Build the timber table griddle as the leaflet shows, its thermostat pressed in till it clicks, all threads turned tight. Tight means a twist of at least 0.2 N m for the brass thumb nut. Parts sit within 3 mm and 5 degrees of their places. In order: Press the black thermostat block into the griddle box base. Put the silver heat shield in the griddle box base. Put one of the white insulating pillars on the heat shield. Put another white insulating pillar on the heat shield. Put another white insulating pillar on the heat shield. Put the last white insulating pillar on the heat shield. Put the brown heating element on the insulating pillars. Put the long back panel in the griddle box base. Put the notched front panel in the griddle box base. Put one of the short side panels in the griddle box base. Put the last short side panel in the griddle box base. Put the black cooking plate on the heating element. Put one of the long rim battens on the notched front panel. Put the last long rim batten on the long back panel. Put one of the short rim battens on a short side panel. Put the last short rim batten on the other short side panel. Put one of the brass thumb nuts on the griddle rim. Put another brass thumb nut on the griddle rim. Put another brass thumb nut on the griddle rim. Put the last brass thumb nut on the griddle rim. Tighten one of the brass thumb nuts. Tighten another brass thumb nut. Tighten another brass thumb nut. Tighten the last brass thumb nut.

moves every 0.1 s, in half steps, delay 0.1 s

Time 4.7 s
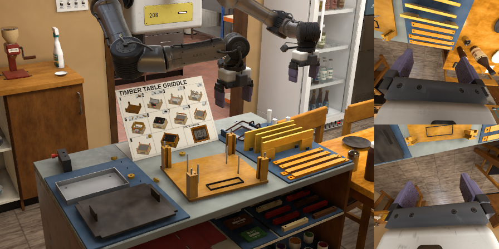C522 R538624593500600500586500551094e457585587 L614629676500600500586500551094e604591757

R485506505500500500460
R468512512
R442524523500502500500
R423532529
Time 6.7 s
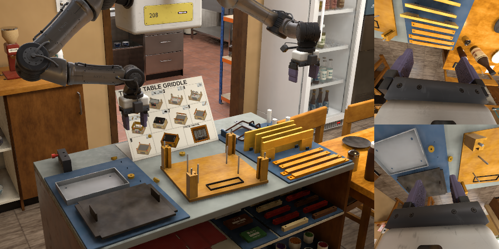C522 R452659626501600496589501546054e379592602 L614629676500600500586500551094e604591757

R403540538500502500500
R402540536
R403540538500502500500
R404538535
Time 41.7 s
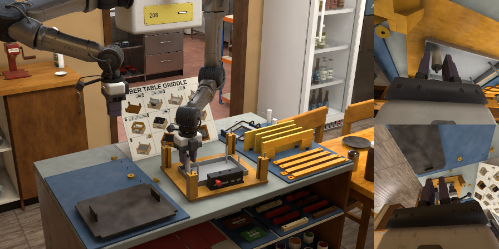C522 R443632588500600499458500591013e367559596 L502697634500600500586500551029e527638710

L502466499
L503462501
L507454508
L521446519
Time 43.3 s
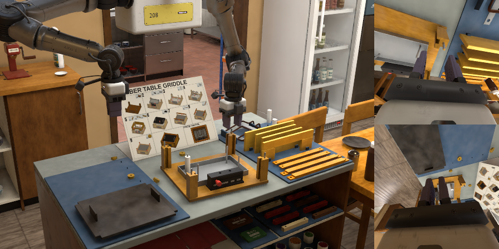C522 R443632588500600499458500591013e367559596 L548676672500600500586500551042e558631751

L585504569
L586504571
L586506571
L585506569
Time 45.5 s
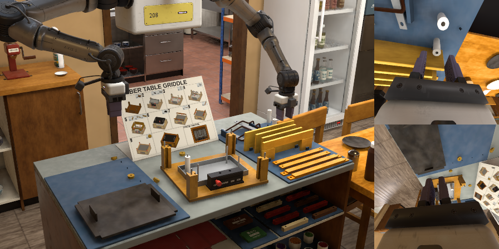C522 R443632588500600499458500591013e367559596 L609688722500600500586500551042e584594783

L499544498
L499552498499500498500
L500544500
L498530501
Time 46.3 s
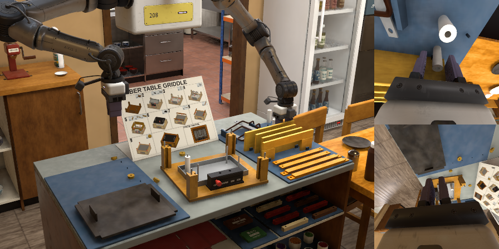C522 R443632588500600499458500591013e367559596 L609701722501600500586499551042e580603779

L501500502500500500460
L500500500500500500460
hold
hold
L500500500500500500465
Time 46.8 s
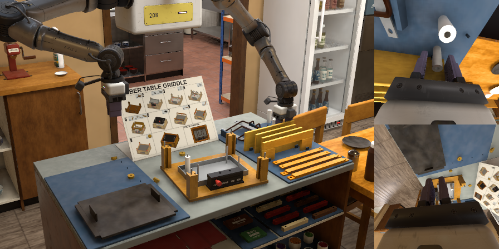C522 R443632588500600499458500591013e367559596 L609701722501600500586499551031e580603779

hold
hold
hold
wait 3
L500486500
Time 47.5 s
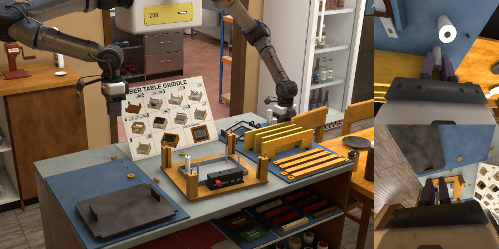C522 R443632588500600499458500591013e367559596 L609701722501600500586499551018e580603779

L500474500
L503466501
L501462497
L496444495
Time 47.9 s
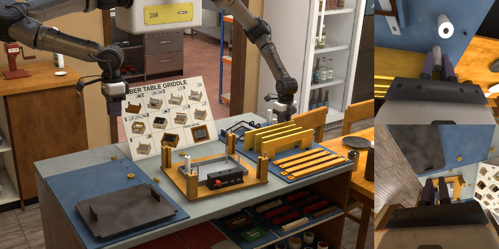C522 R443632588500600499458500591013e367559596 L609695722501600500586499551018e582599781

L490422489
L480410477
L467410464
L454422450
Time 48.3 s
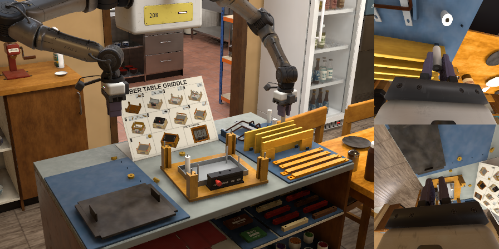C522 R443632588500600499458500591013e367559596 L607681719501600500586499551018e586591785

L444436438
L434454427
L429470422
L426484419
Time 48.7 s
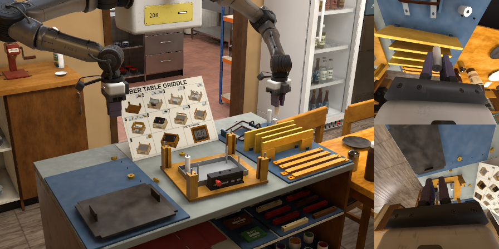C522 R443632588500600499458500591013e367559596 L596667707501600500586499551018e588591782

L427494418
L427502418
L426506419499500503500
L426508419
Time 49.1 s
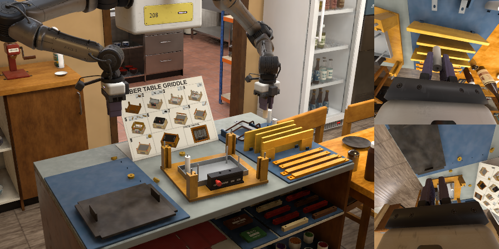C522 R443632588499600499458500591013e367559596 L580665690501600500586499551018e583607770

L427508418
L427508418
L426508419
L426508419
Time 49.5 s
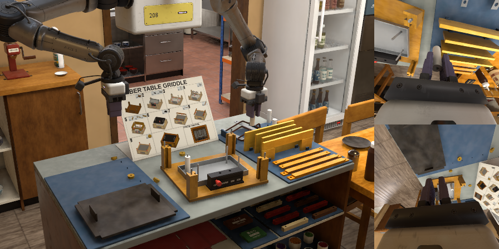C522 R443632588499600499458500591013e367559596 L565667672500600500586500551018e575622754

L426508419
L427508418
L428508420
L428508420
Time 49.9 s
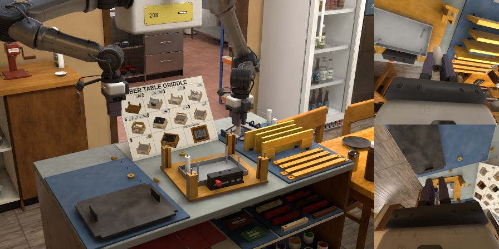C522 R443632588499600499458500591013e367559596 L549669655500600500586500551018e565631735

L426508421
L426508419
L426508419
L426510419
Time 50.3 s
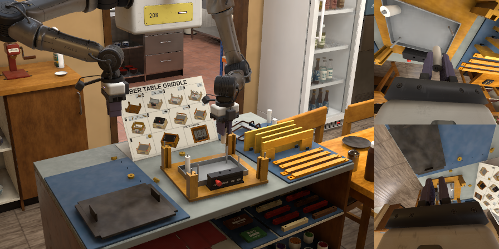C522 R443632588499600499458500591013e367559596 L534671638500600500586500551018e553635717

L428512420
L431514423
L438516432
L452518450501498502500
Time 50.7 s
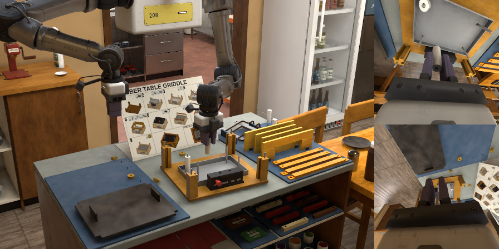C522 R443632588499600499458500591013e367559596 L518673621500600500586500551018e541634699

L472518471
L490512489
L499504496
hold
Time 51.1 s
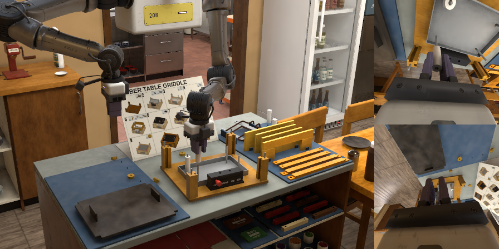C522 R443632588500600499458500591013e367559596 L511677613499600500585500552018e535632691

hold
hold
L498506501499500498500
L498512501
L498516501
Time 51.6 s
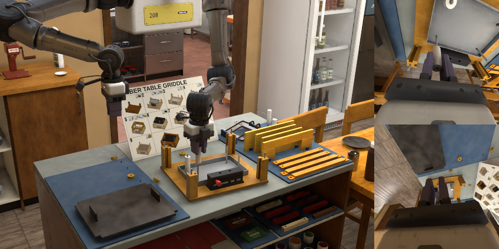C522 R443632588500600499458500591013e367559596 L511678613500600500585500552018e535632691

L500516500
L500522500
L500528500
L500534500
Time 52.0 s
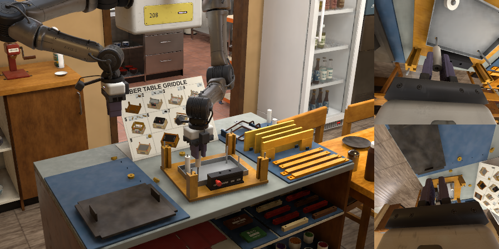C522 R443632588500600499458500591013e367559596 L511682613500600500585500552018e535632692

L500536500
L500538500
L500538500
L500538500
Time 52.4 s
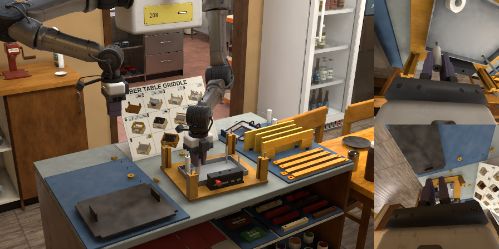C522 R443632588500600499458500591013e367559596 L511690613500600500586500552018e533632691

L500538500
L500530500
L500520500
hold
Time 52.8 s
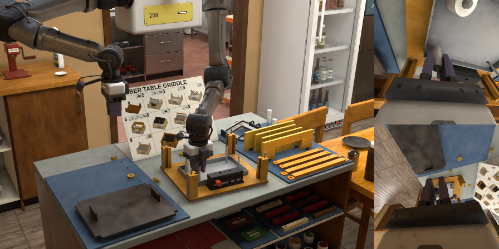C522 R443632588500600499458500591013e367559596 L511697613500600500585500552018e532632690

L500502500
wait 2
L500500500499500498511
Le508498498
L500500500
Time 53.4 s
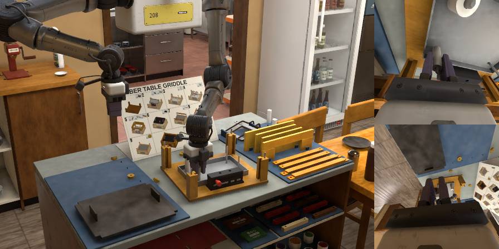C522 R443632588500600499458500591013e367559596 L511698613501600500586500552018e532632690

hold
hold
hold
L500492500
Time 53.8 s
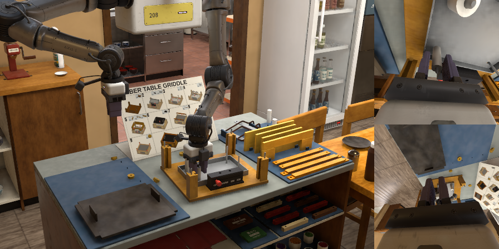C522 R443632588500600499458500591013e367559596 L511698613501600500585499552029e533631690

L500476500
L500466500
L500466500
L503462503
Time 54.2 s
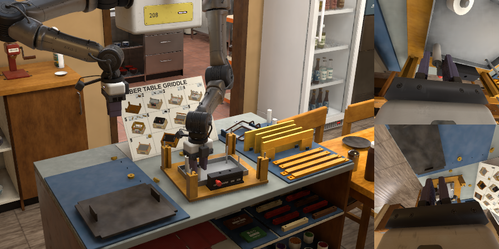C522 R443632588500600499458500591013e367559596 L511694613501600500586499552029e534632690

L509452510
L521446527
L536446547
L549454568503500501513
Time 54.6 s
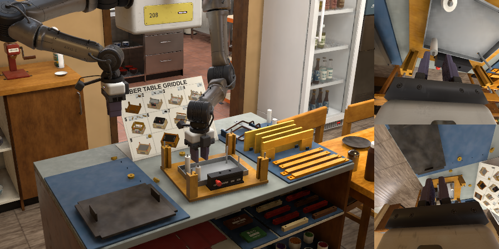C522 R443632588500600499458500591013e367559596 L513684616501600499586500552029e537633694

L559466580
L566478586
L567490590500500500500
L567496590e559496592
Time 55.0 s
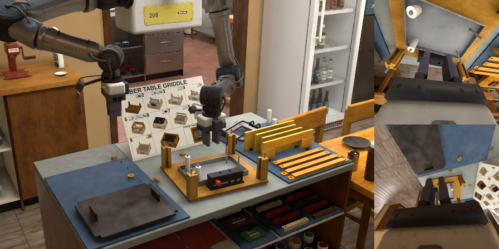C522 R443632588500600499458500591013e367559596 L526675634500600500586500552039e549636715

L567502592
L569504589
L567506590
L567504590
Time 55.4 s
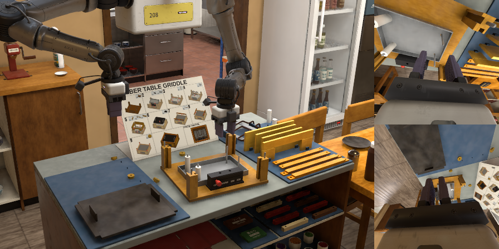C522 R443632588500600499458500591013e367559596 L539675651500600500586500552042e558634730

L569504589500502500500
L566506588
L566506588
L567504590
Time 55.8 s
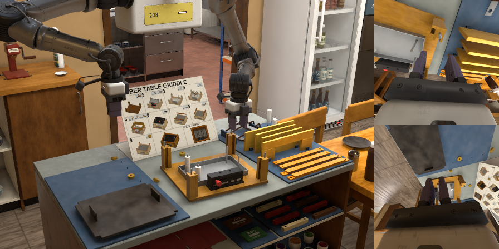C522 R443632588500600499458500591013e367559596 L553676669500600499586500551042e568627750

L569504589
L567506590
L566506588
L566504588
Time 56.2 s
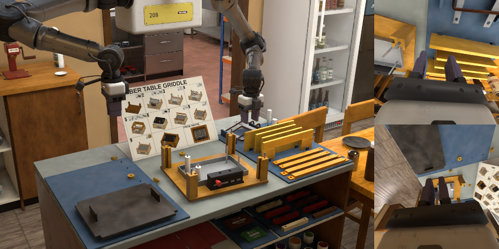C522 R443632588500600499458500591013e367559596 L567677689500600500586500551042e577614768

L569504589
L567506590
L566508588
L566512588
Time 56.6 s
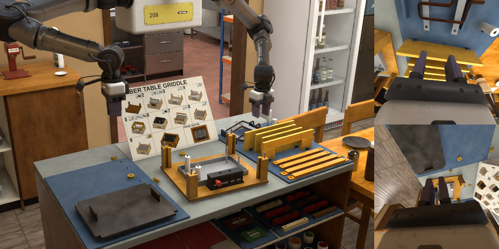C522 R443632588500600499458500591013e367559596 L583679710500600500586500551042e587591783

L566514588
L563520585
L559528578
L544534559
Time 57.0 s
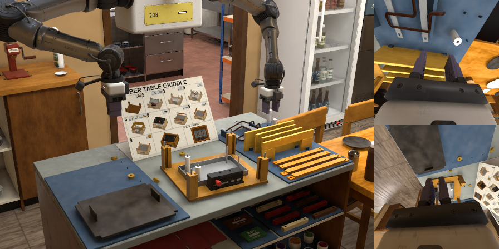C522 R443632588500600499458500591013e367559596 L595682726500600500586500551042e592580786

L526534536
L511524515
L504512505
hold
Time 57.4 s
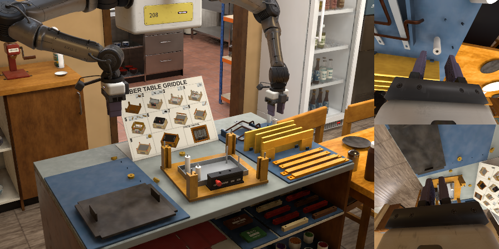C522 R443632588500600499458500591013e367559596 L602688735500600500586500551042e592579786

hold
hold
hold
L498512501
L498526501
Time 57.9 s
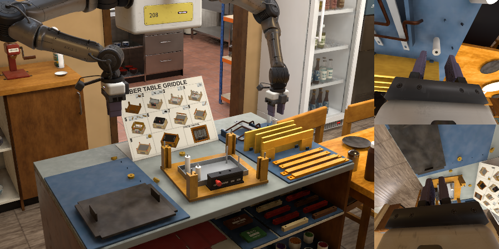C522 R443632588500600499458500591013e367559596 L602688735500600500586500551042e592579786

L498544501
L498552501
L497544499
L500530500502502499500
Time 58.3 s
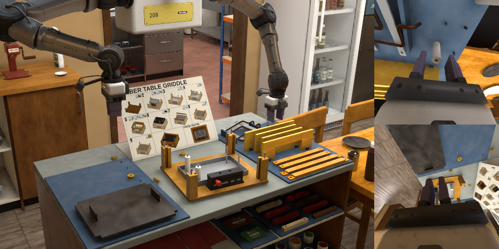C522 R443632588500600499458500591013e367559596 L602697735500600500586500551042e588587785

L503514501
L500504500500500500500
hold
L500500500500500500460
